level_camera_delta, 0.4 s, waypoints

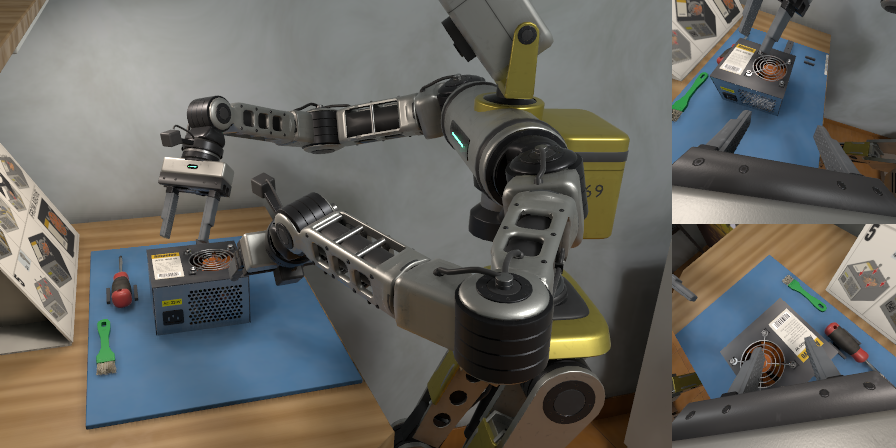R -237 472 1047, -14 80 -59, -97 1 24, 56. L -90 465 915, -30 64 71, 92 0 39, 88. Base. Camera 612, 1 40 92, 100 -2 0

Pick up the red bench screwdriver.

R500494495477497506503 L500500500 B500500500
